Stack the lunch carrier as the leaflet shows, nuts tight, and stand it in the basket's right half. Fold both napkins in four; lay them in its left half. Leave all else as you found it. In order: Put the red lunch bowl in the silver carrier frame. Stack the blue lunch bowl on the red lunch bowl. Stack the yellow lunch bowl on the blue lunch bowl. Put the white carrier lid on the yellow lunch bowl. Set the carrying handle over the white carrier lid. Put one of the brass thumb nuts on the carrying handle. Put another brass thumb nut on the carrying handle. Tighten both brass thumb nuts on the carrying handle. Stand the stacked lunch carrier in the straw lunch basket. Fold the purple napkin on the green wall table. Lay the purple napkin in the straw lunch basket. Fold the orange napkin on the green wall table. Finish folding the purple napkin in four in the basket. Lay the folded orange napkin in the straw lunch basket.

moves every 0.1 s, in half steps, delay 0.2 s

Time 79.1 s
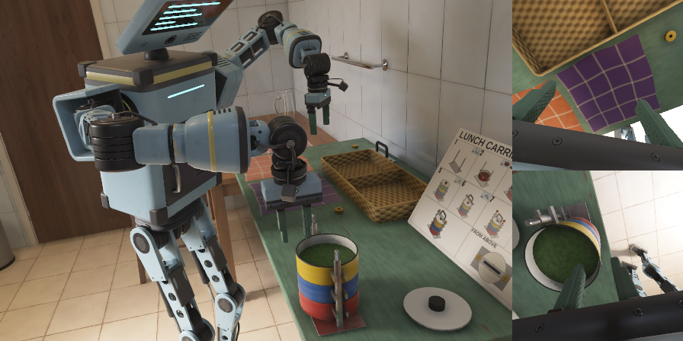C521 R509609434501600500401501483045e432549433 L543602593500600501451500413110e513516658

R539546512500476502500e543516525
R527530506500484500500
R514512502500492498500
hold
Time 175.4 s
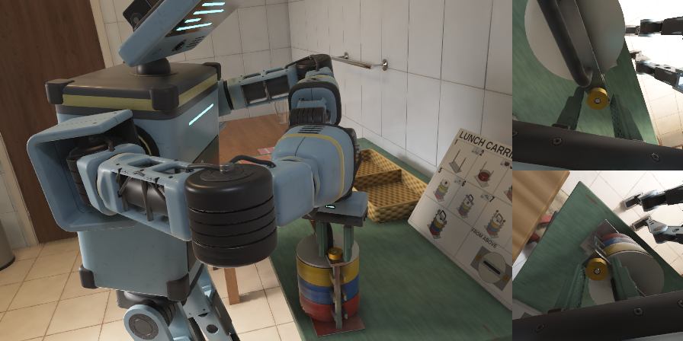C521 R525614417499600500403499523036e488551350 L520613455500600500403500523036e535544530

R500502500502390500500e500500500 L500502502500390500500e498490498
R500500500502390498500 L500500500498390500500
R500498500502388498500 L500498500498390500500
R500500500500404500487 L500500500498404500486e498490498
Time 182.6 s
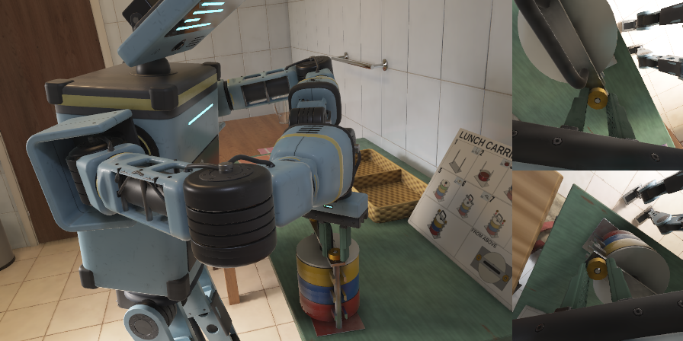C521 R525614417500600500417500556025e488551350 L520613456500600500417500555025e535546530

hold
R500500500500520500500 L498500500500522500500
R500500500498540500500 L498500500500540500500
R500500500498548500500 L498500500500548500500e500496498
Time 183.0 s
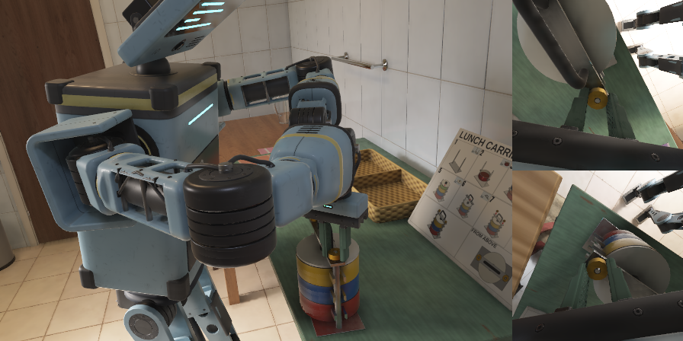C521 R525614417500600500420500560025e488551350 L521613456500600500420500560025e535546530

R502500500500550500500 L498500500500550500500
R502500500500552500500e500494500 L498500500502550500500
R504500501500548498500 L496500499502548500500
R504500499500532498500 L496500499500532502500
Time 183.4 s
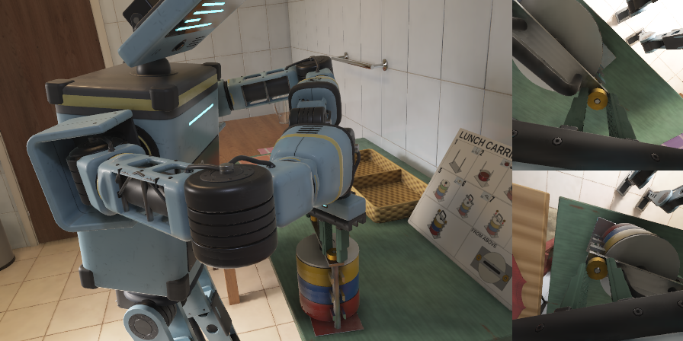C521 R525614418499600500445500584026e488551351 L521613456500600500444500583026e535546530

L496500499500512502500
hold
hold
R500500500500500500500
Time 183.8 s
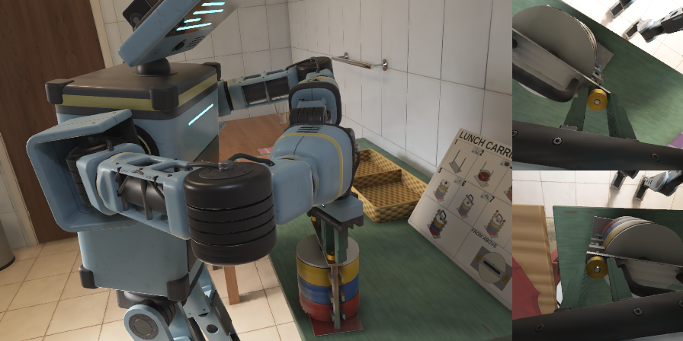C521 R525614418499600500456500590026e488551350 L521613456500600500455500589026e535546530

hold
hold
hold
R500500500500500500512 L498500500500504500512
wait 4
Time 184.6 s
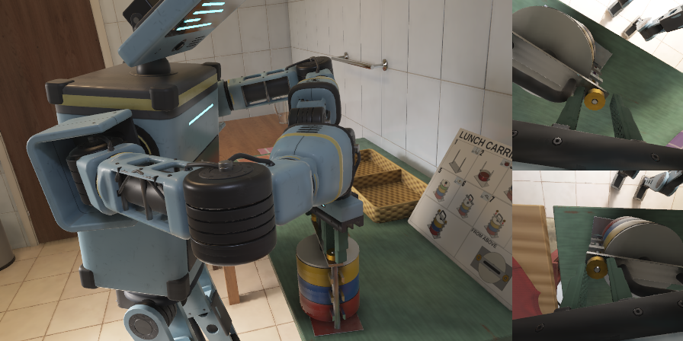C521 R525614417499600500456500590026e488551350 L520613456500600500457500590037e535546530

hold
hold
hold
R497492508 L499492494
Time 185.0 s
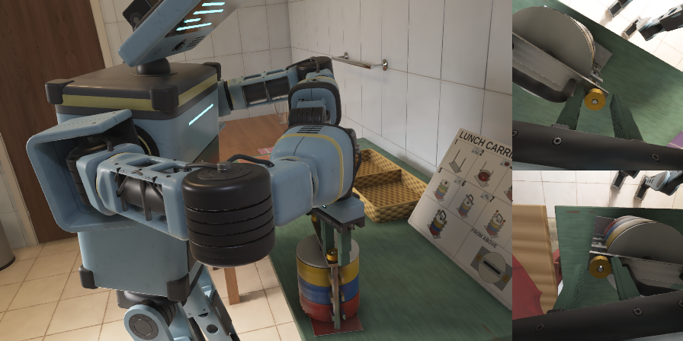C521 R525614416499600500456500590037e487551350 L521613456500600501457500590037e535546530

R499468508500502500500 L499472494
R502446500500502498508 L499446494498498500508
R509432481 L499424494498494500500
R516450452502498500500 L498436500500488500500
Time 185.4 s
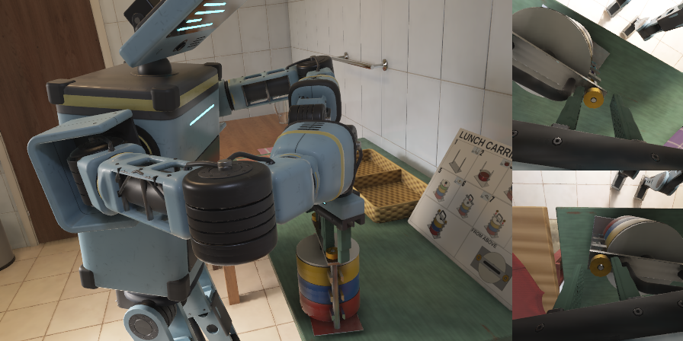C521 R526608416500600499458501591045e487548350 L521607455500600500457500590039e535543530

R528478421 L501458496500478500500
R535498404 L503480492500468502500
R536504400e462504470 L502490486500464500500e496486489
R536504400500500500500e467502477 L503496482500464500500e495486483
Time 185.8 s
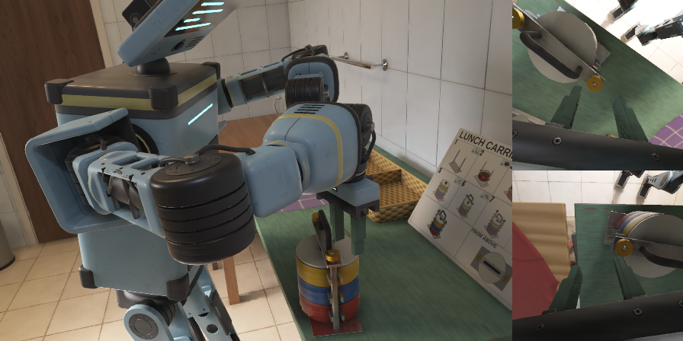C521 R532602401500600500457500590045e480547344 L521597455500600500443500582045e534538530

R535502402e472504482 L501498480500464500500
R533506402500500500500e478506484 L501502480500464500500
R536504400 L503500478498464500500
R538504401 L503500478498464500500
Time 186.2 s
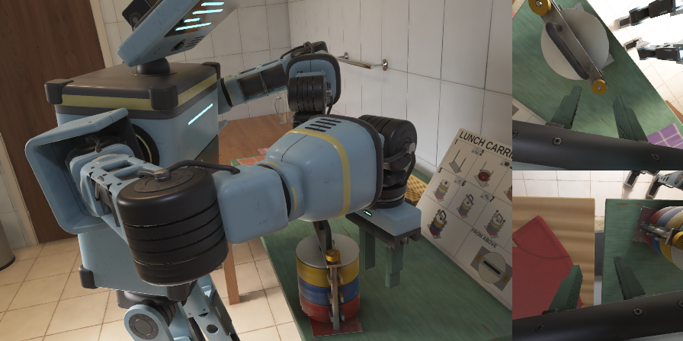C521 R539603379499600500457500590045e473548340 L521597451500600501423499563045e533536526

R536504400 L503498480500466500500
R518504420 L503500480500466500500
R483506465 L503500478500464500500
R451508513 L503500480500464500500
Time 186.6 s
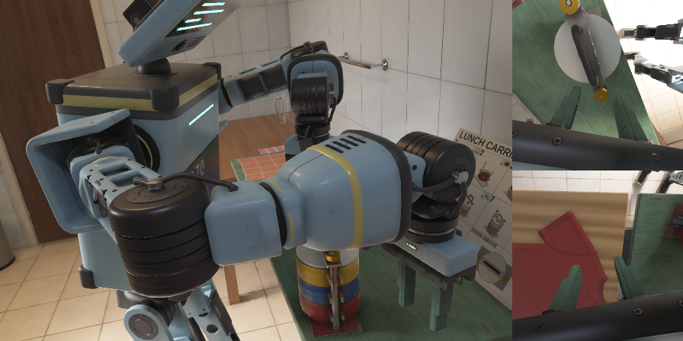C521 R546604358499600500457500590045e472550339 L522596446499600500409499541045e532536521

R437508551e459498479 L501500480498466498500e493490481
R432506574e466496485 L501500480498464498500e493488481
R433504583e475498490 L503500480498464500500e493492481
R433506583e483500493 L503500480500466500500
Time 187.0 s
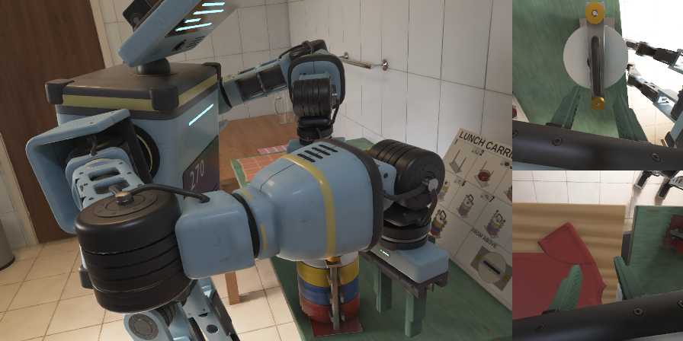C521 R534605367500600499457501590045e464550334 L522596441500600500401500514045e531534517

R433504583 L503498480500470500500
R431506582 L502500484500476500500
R433506583 L502500490498482500500
R435504581 L501500494498490500500
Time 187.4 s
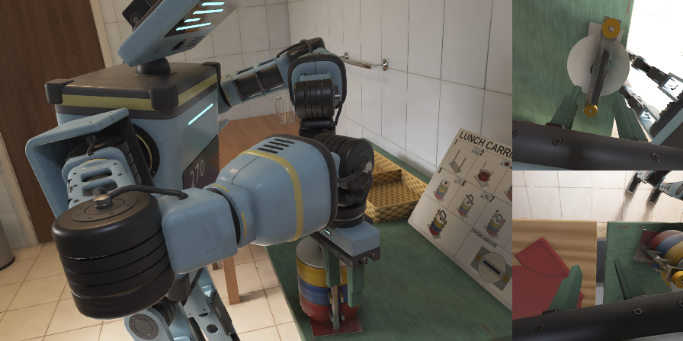C521 R519606385500600499457501590045e461550333 L523596437500600501400500491045e530533513

R440504576500500502500
R448504563
R463504543e519492509
R480502525
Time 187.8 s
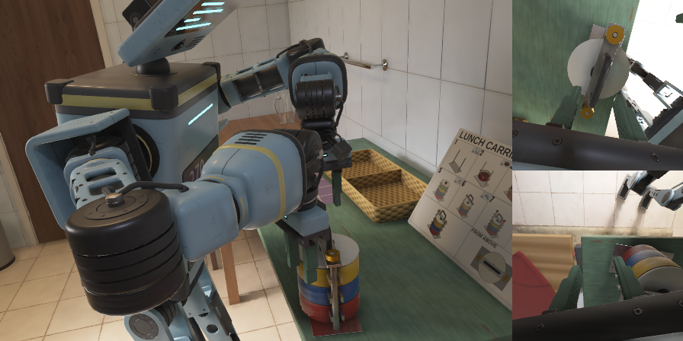C521 R505607401500600499457501590045e465550335 L523596437500600500401500486045e529533512

R492500511
hold
hold
L498510498500506500500
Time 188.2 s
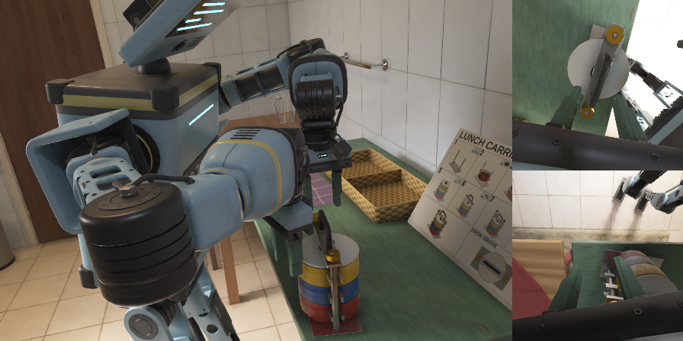C521 R502607404500600500457500590045e467549336 L523596436500600500401500486045e530533513

L498522498502512500500
L498528498502512500500
L501528496500508500500
L500532498
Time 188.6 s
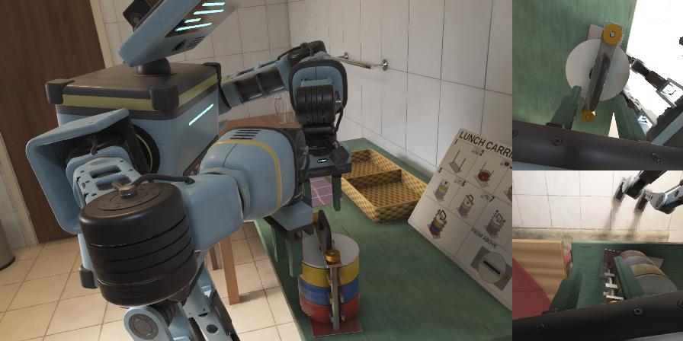C521 R503608404499600500457500590045e467549336 L523600436500600501400500493045e530536511

L500532500
L500532500
L500534500
L500532500e500510498
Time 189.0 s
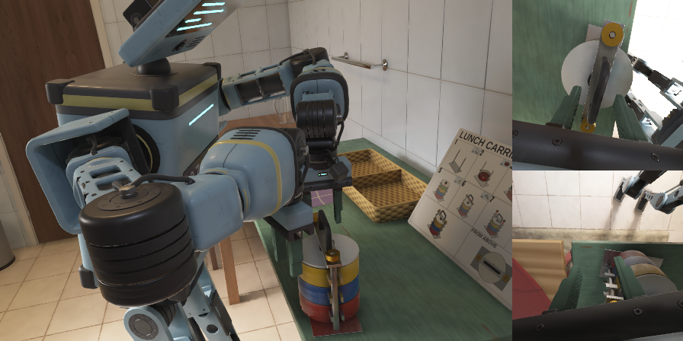C521 R503607404499600500457500590045e467549336 L523607436500600500400500494045e531540511

L500526500
L500514500
hold
L500500500
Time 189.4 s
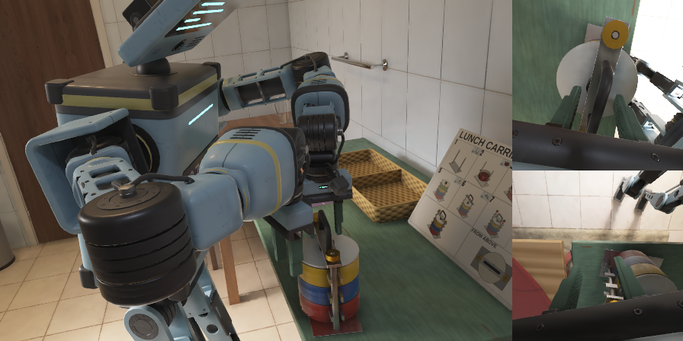C521 R503608404499600500457500590045e467549336 L523613436500600500400500494045e531542510

L500500500500500500460
L500500500500500500460
L500500500500500500460
hold
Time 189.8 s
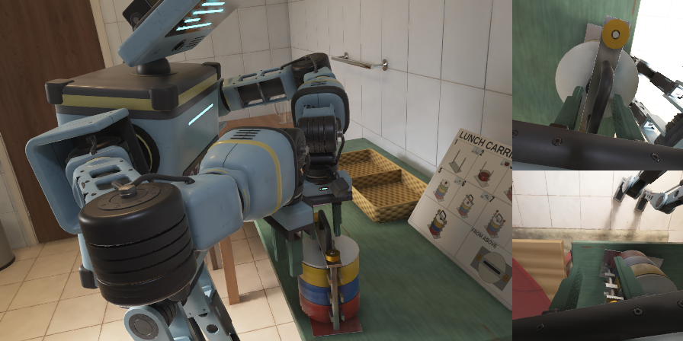C521 R503608404499600500457500590045e467549336 L523613436500600500400500494025e531542510

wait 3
L500500500500500500500
hold
hold
L498480500
